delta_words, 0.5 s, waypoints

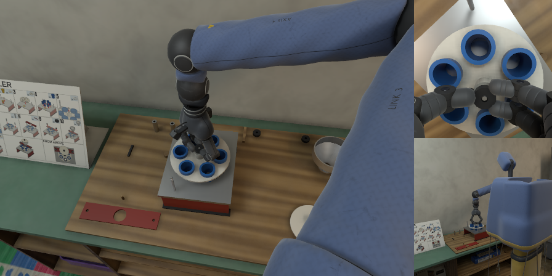R -53 738 520, 0 100 -2, -64 2 77, 16, tips 0 -21 157, 15 16 159, -15 18 160. Camera 907, -3 79 61, 100 4 0

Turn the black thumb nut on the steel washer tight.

R up 1 cw 14 close 15t500513493i500493497m500488495
